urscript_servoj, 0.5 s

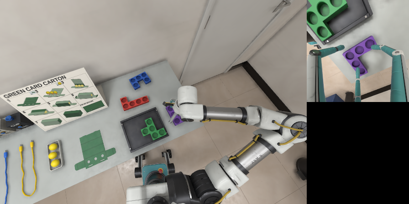R joints 145 55 -106 138 116 -85 122, 466 -172 878, 1 0 -100, 74 -68 1, 100, tips 0 -56 199, 49 28 199, -49 28 199. Torso joints 155. Base. Camera 275 -13 1639, 36 -4 -93, -11 -99 0
servoj([2.5270, 0.9593, -1.8553, 2.4159, 2.0204, -1.4836, 2.1250])
rq_move(110)
set_thumb([0.000, -0.056, 0.199])
set_index([0.049, 0.028, 0.199])
set_middle([-0.049, 0.028, 0.199])
set_torso([0.155])
set_base([0.000, 0.000, 0.0000])

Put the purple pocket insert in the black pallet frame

servoj([2.4951, 0.9599, -1.8749, 2.4453, 1.9731, -1.4539, 2.1578])
rq_move(109)
set_thumb([0.000, -0.057, 0.199])
